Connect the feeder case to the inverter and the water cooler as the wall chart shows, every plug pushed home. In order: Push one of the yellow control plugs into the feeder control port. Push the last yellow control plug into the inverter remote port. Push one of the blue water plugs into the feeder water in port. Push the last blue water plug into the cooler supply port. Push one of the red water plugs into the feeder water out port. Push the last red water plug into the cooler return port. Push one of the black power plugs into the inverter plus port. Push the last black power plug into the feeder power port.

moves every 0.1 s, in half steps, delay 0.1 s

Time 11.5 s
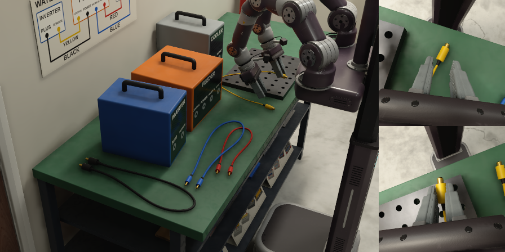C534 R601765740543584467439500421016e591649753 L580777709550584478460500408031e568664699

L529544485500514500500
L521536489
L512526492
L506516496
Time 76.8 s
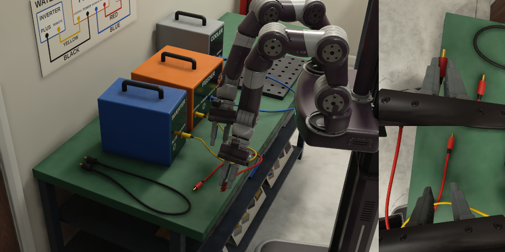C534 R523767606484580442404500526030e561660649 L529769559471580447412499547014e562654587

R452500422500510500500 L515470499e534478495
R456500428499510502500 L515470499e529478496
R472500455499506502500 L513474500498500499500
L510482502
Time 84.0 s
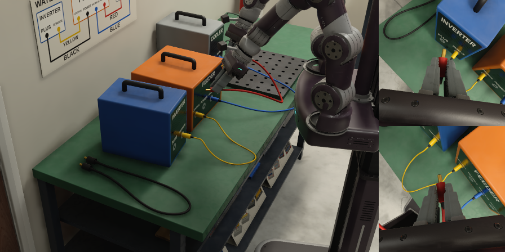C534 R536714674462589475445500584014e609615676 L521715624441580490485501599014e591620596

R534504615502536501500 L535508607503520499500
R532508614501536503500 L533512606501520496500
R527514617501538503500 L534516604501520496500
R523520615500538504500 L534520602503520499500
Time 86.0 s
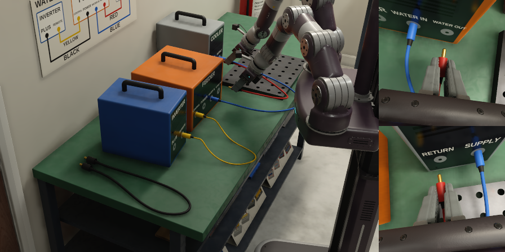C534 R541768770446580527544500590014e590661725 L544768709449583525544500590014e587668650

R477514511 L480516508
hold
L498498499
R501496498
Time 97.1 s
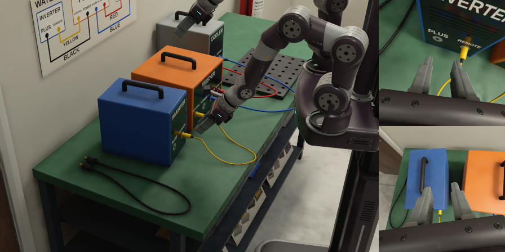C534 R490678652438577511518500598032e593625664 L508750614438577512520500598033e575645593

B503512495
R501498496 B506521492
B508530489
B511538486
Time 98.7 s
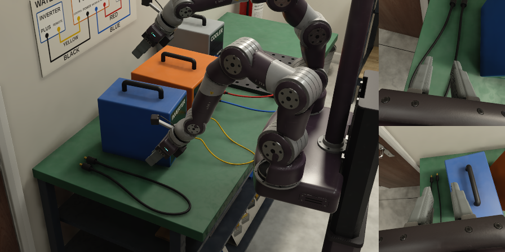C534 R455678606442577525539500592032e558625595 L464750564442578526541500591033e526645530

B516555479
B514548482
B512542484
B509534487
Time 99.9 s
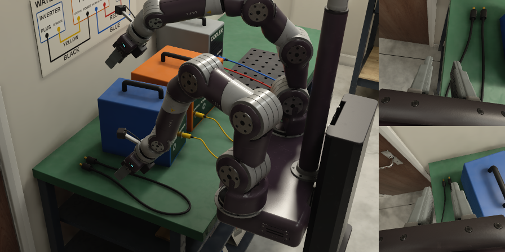C534 R442678594444577529546500589032e543625574 L448750551444577530548500588033e506645512

hold
hold
hold
R488516508500504500504 L492506521
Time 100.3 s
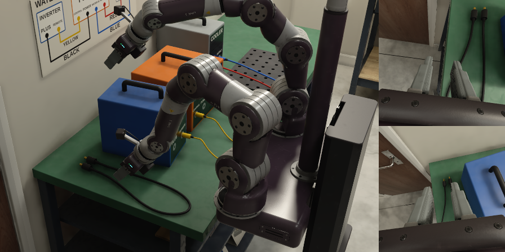C534 R442678593444577529546500589032e543625574 L448750551444577530548500588033e506645512

R470534517500508500500 L480516544
R452554527500512500500 L467526567
R443564532500514500500 L461530582
R442570536500514500500 L459532587
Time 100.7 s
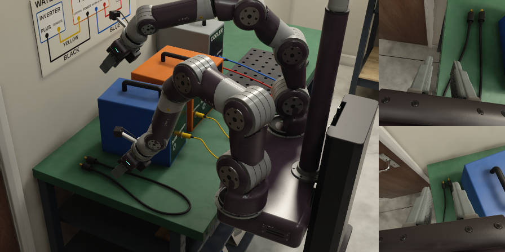C534 R435687597446578532552500586036e532631575 L443754561445578530548500588033e499650522

R443568534501514503500 L462530586
R443566532501516503500 L464530587
R443566532501516503500 L463530589502502501500
R443568534501516503500 L460530590
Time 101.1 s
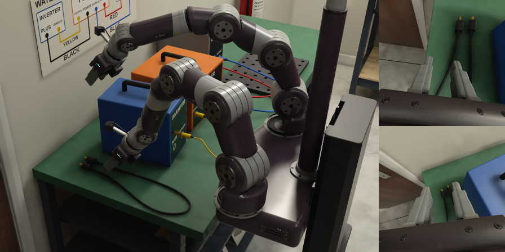C534 R421703606451578539562500578036e517644577 L433763581445578530548500588033e492660535

R443566532501514503500 L460528583
R454554526501512503500 L470524570
R470538519501508503500 L479516552
R486516510501504503500 L491504529
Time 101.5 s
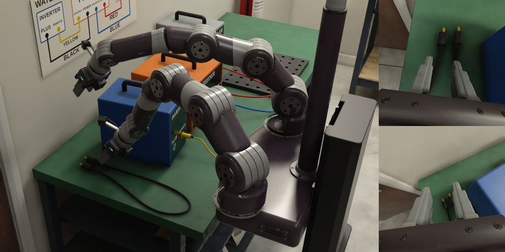C534 R411715611454578543568500573036e506658579 L426768594445578529548501588033e486669545

R497502501
hold
hold
hold
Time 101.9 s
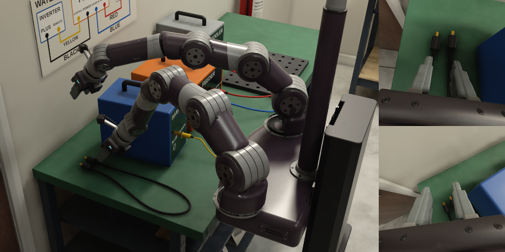C534 R410716612454577544569500572036e505659579 L425768597445578530548500588033e486669545

hold
L499500497
hold
hold
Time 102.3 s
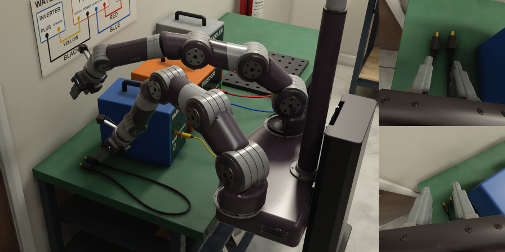C534 R410716612454577544569500572036e505660579 L425769597445578530548500588033e486670545

hold
L475516504
L450536509
L439548509502500501500
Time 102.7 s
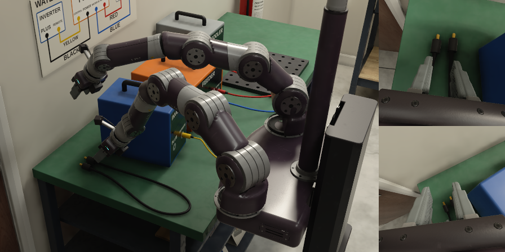C534 R410716612454577544569500572036e505660579 L420772598445578530548500588033e483675546

L443546511
L453542510
L470536512501502503500
L484526509
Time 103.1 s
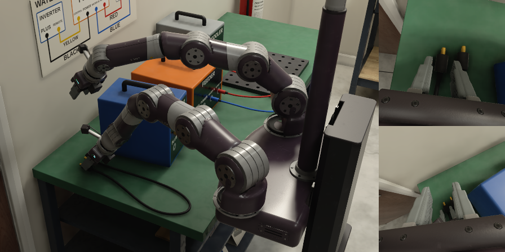C534 R410716612454577544569500572036e505659579 L410782600445578530548500587033e477688547

L495516502
L498510499
L498506499
hold
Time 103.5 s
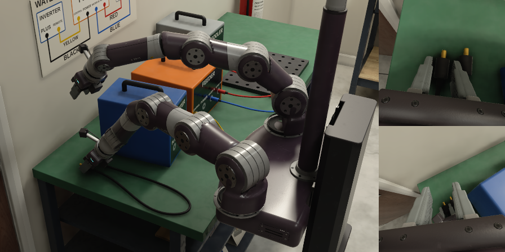C534 R410716612454577544569500572036e505659579 L409785600445577531549500587033e477692547

L503500499
hold
hold
L508498496
L511498493
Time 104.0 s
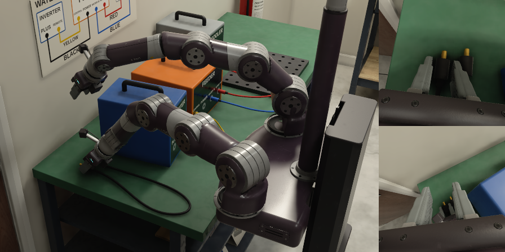C534 R410716612454577544569500572036e505660579 L409785600444577531549500587033e477692547

L510500495501502498500
L506502496
L504502495500500500500
hold
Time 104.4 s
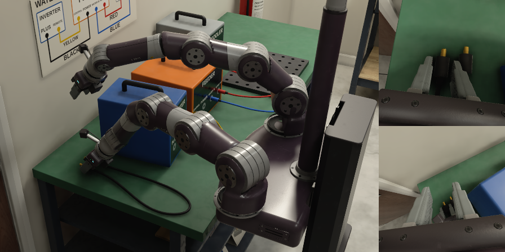C534 R410716612454577544569500572036e505659579 L410785600445577531549500587033e477691547

hold
hold
R503498499500500500496 L503502497500500500467
hold
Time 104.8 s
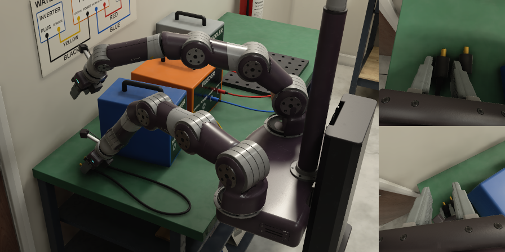C534 R410716612454577544569500572032e505660579 L409785600444577531549500587022e477691547

L505502498
hold
L504500495501500498500
L500484487500500496500
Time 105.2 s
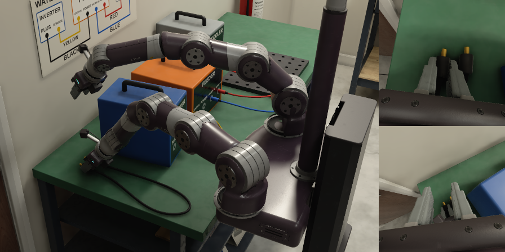C534 R410716612454577544569500572032e505660579 L409785600445577531549500587021e477691547

R505502498 L496466475
R508520495500496500500 L491444460497500497500
R516544491500492500500 L487436444498500495500
R524568488500490500500 L480434427
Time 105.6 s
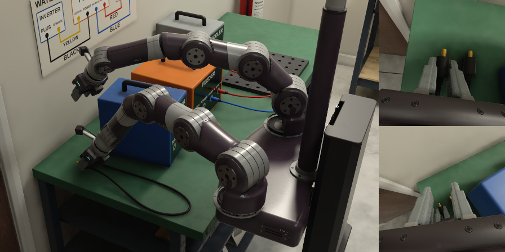C534 R411721611453577542567500574032e506659579 L407776593447579530549500587021e474680543

R527586484500486500500 L479438418499500497500
R528594483500484500500 L482436416
R530594483500484500500 L489430421
R530592483500486500500 L501420434500498500500
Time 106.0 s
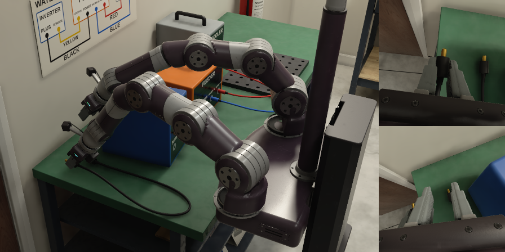C534 R417742608449577537558500582032e508663580 L402760576448580530549499587021e472665532

R532592484498486499500 L511414448
R532594484498484499500 L513424464498498499500
R531592486500484500500 L512444474498498499500
R523576489499488502500 L509472486498498499500
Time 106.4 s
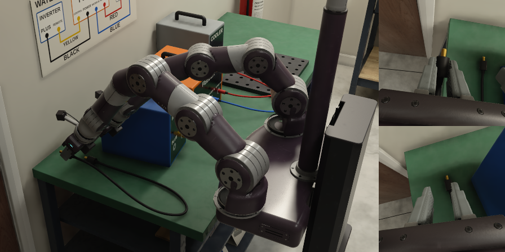C534 R422760605446578532550500587032e509672580 L403747570447580530548499588021e475651526

R518554492499492502500
R510526495500494500500
R505508498
hold
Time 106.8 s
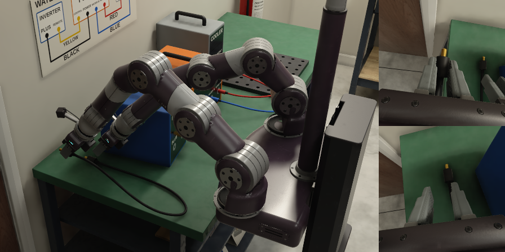C534 R424767604444578529546500589032e510678580 L403746569447580529548500588021e476650526

hold
hold
hold
R488522515
R476546531499502502500
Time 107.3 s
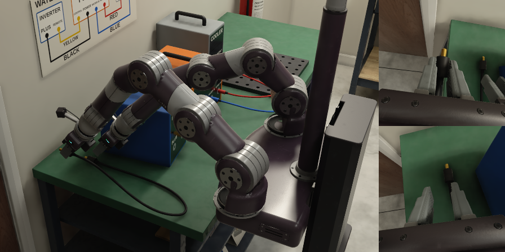C534 R422770606444578529546500589032e509679581 L403746569447579529548500588021e476650526

R468560539
R469556538
R474550529
R480540518
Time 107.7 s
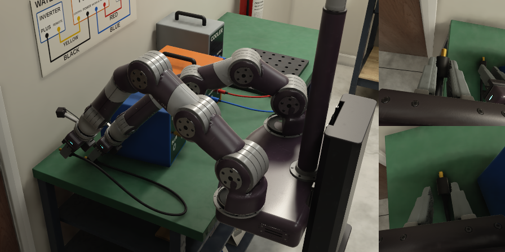C534 R416782613445578529547500588032e502692585 L403746570447580529548500588021e476650526

R488528508
R495516502
R500508500
R500506500
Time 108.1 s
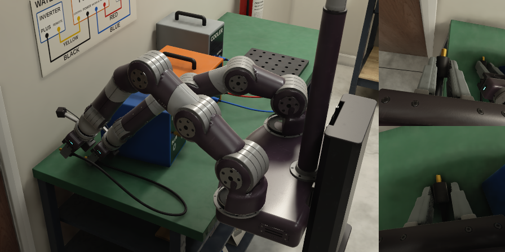C534 R415786613444578529547500588032e501697586 L403746569447580529548500588021e476650526

R502506501
L503500499
R502506501500500500500
hold
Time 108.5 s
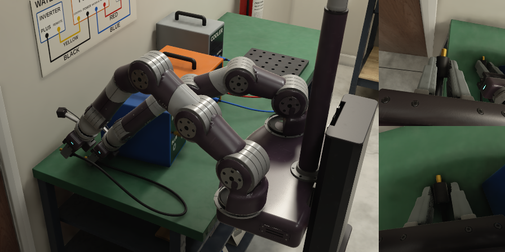C534 R415786613444577530547500588032e501698586 L403746569447580529548500588021e476650526

hold
R502502501500500500468
R502500501
R501498498
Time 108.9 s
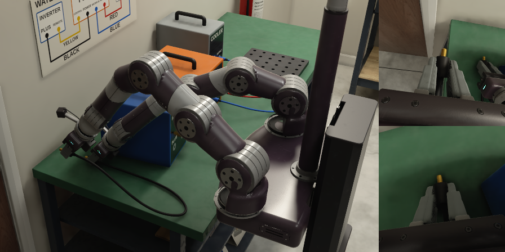C534 R415786614444577530547499588021e501698586 L403746569447580529548500588021e476650526

hold
hold
R503494497499502502500 L506496496
R507472492500504500500 L511484487501494498500
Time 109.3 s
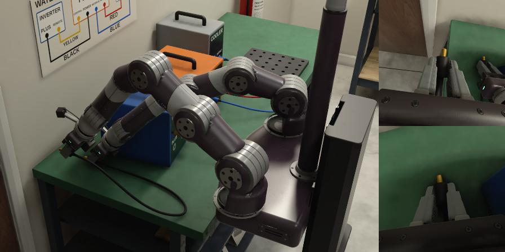C534 R414785613444577530548500588021e501698586 L403745569447580529547500588021e476650526

R512442485498506499500 L517470477501488498500
R517412478497508497500 L525456467498482499500
R521396473497508497500 L528446464498480499500
R524386470499506497500 L531438462500478500500
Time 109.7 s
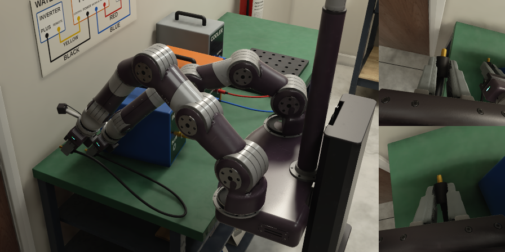C534 R416770610446578532552501586021e503682583 L406737564444580523538499593021e481642523

R528390470 L534438461500478500500
R532392471501496498500 L535438462498478499500
R536390471502488501500 L539438463497480501500
R543392471502480505500 L545438465499484502500
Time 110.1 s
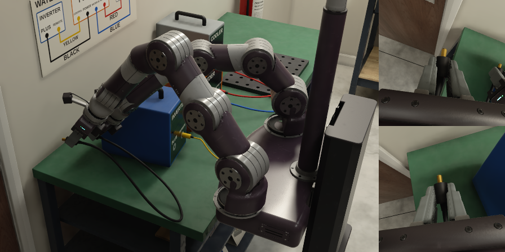C534 R423745603444577530548500588021e510661579 L414722555441579514522499598021e491631518

R549394471502474505500 L548440469499486502500
R555396472502470505500 L554442471499490502500
R558398475504468508500 L557444474499494504500
R563406481502466507500 L558448477500496504500
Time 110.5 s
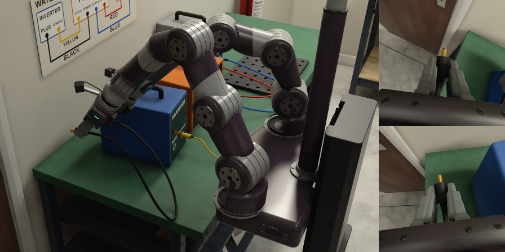C534 R432726598435573520530500595021e526642579 L423711550438578511516500599021e503622512

R569410487502466505500 L557450479500496504500
R574414491502468505500 L554454482
R577424494500468504500 L551458483499500502500
R568442495500472504500 L543464486501500503500
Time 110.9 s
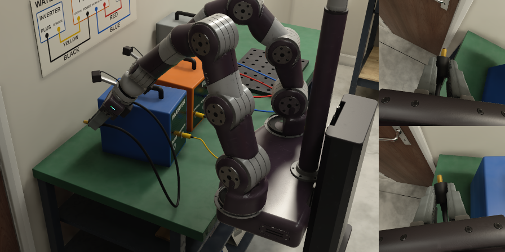C534 R447706596428570504505500600021e540622581 L435700546435575510515499599021e515617504

R555460495499480502500 L536472488500500504500
R531476497500488500500 L522484491499500502500
R514490497
R503500499
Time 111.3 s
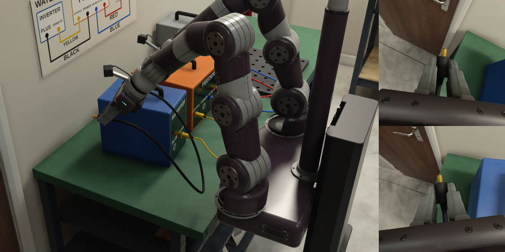C534 R453701596428569498498500600021e547618581 L439697545434574510515500599021e520615501

L500500500
hold
hold
R505496498
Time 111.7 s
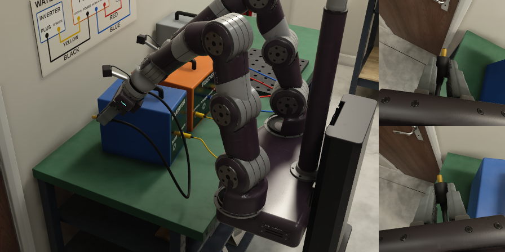C534 R453702596428569498498500600021e547618581 L439698545434575510515500599021e520615501

L505496498
L505496498
hold
hold
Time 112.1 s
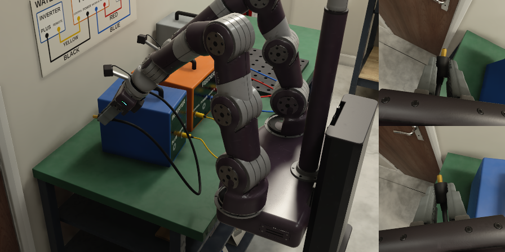C534 R453702596428569498498500600021e547618581 L439697545434575510515500599021e520615500

hold
L504498500
hold
hold
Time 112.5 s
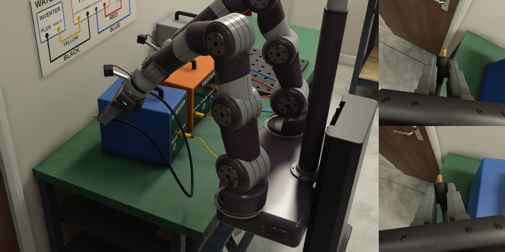C534 R453702596428569498498500600021e547618581 L439697545434574510515500599021e520615500

hold
hold
hold
hold
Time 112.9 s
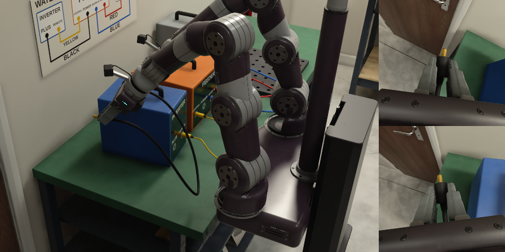C534 R453702596428569498498500600021e547618581 L439697545434575510515500599021e520615500

hold
hold
hold
hold
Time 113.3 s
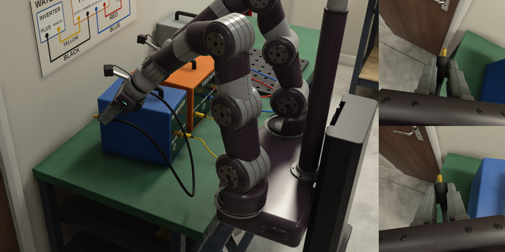C534 R453702596428569498498500600021e547618581 L439697545434575510515500599021e520615500

hold
hold
hold
hold
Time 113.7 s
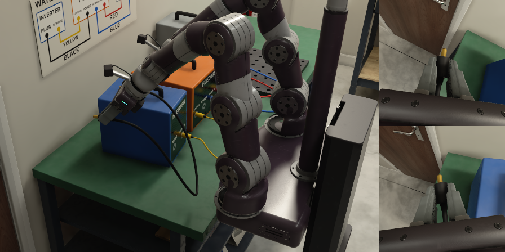C534 R453702596428569498498500600021e547618581 L439697545434575510515500599021e520615500

hold
hold
hold
hold
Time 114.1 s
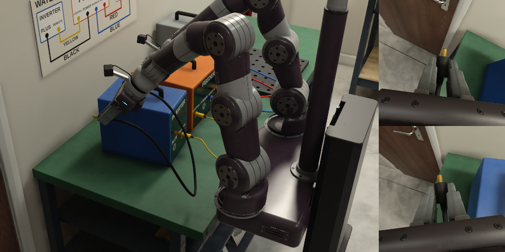C534 R453702596428569498498500600021e547618581 L439697545434575510515500599021e520615500

R524494515500506500500 L522496510499506497500
R549490535500512500500 L544494525500514496500
R573486555500516500500 L566490540500520496500
R588484567502520501500 L577486550500522496500
R592484573502522501500 L581488558498524495500
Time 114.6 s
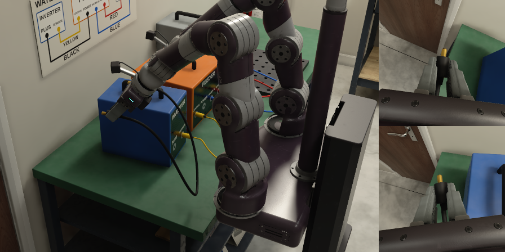C534 R466699606427568506508500600021e558615581 L450695552437576517526500596021e525614498

R592486573500522500500 L581492562498524493500
R591486572500522500500 L579496563500522494500
R591484572502524501500 L577500563500518494500
R592484573503524499500 L577504563500514496500
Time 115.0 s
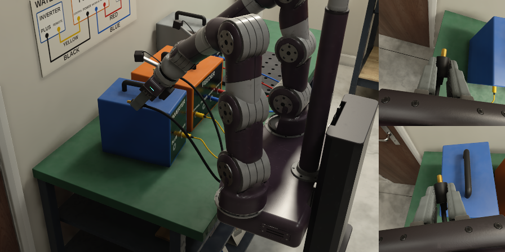C534 R482696619428567516522501598021e570614577 L465694564442578524539500592021e528614498

R592488573501522498500 L574508564500510496500
R592492575500518496500 L574514566500506496500
R589498576499514491500 L570520569500504496500
R588508578499508487500 L567526567
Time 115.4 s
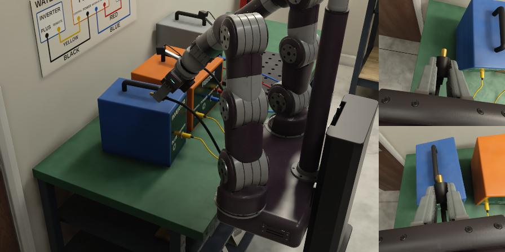C534 R501693634431568525535500594021e574613573 L480696577445579527544500590021e528615506

R587516577497504484500 L563530566501498498500
R582524577494498481500 L560538563501496498500
R580532577493494478500 L557548560501496498500
R578542576494490476500 L551560553
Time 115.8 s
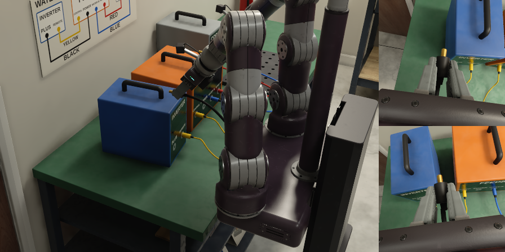C534 R519697650439576523535500594021e571614584 L492704591445580525542500591021e530620521

R573552572495488475500 L545570546501496498500
R563566566495492479500 L536578535502496501500
R551580557496496483500 L529586526502496501500
R535594545499500491500 L522588521502498501500
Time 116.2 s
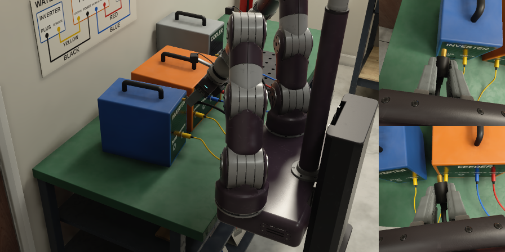C534 R534711666450585514528500596021e570619603 L502721601444579524539500592021e533628536

R520604533503504499500 L519592518502496501500
R507606522504510506500 L518592515
R499608515504512508500 L517592513502498501500
R494610511505514508500 L517594513502498501500
